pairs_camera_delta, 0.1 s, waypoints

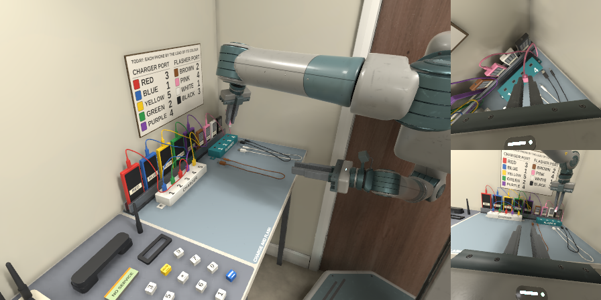R 244 62 861, -86 -13 49, 50 -41 76, 26. L 21 -137 1187, -16 70 70, 88 -22 41, 14. Base. Camera 569, -1 -89 -46

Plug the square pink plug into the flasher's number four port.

R: position x=+1 y=-1 z=+1 | L: position x=+2 y=-10 z=+36 rotation rx=+13.4 ry=-25.5 rz=-1.5 grip=-13 | base forward=+0 left=-1 turn_left=-0.1
